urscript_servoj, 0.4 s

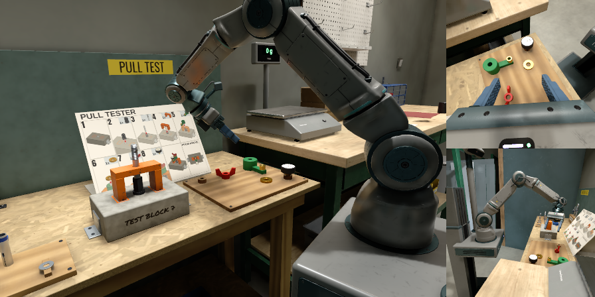R joints -16 37 -17 87 -27 84 -47, 542 -86 165, -38 -60 -71, -84 54 -1, 78. Torso joints 462. Base. Camera -7 603 355, 62 -74 -25, -77 -64 -2
servoj([-0.2854, 0.6468, -0.3004, 1.5269, -0.4629, 1.4663, -0.8245])
rq_move(74)
set_torso([0.462])
set_base([0.000, 0.000, 0.0000])

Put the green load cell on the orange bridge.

servoj([-0.3529, 0.4910, -0.3587, 1.9880, -1.0668, 0.9216, -0.8768])
set_base([0.000, 0.000, 0.0003])
